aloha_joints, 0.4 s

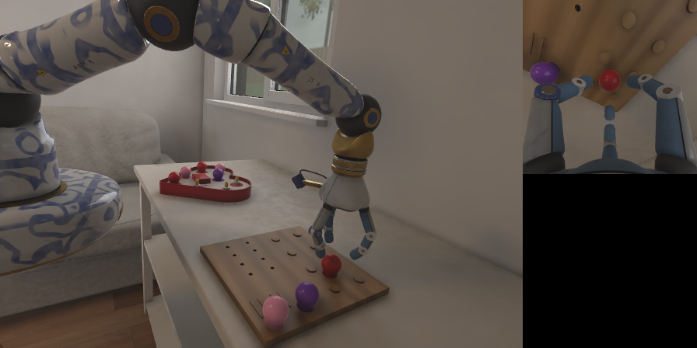R joints 39 63 39 65 -38 64 -13, 621 -199 77, 0 1 -100, 98 22 0, 57, tips 0 -37 146, 31 18 146, -32 18 146. Torso joints 535. Camera 287 -603 352, 36 89 -27, 93 -36 8
[0.683, 1.094, 0.680, 1.141, -0.664, 1.117, -0.221, 0.40, 0.000, -0.037, 0.146, 0.031, 0.018, 0.146, -0.032, 0.018, 0.146, 0.535]

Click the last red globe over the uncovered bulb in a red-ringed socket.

[0.679, 1.108, 0.672, 1.140, -0.668, 1.102, -0.219, 0.37, 0.000, -0.033, 0.146, 0.027, 0.016, 0.146, -0.028, 0.016, 0.146, 0.535]
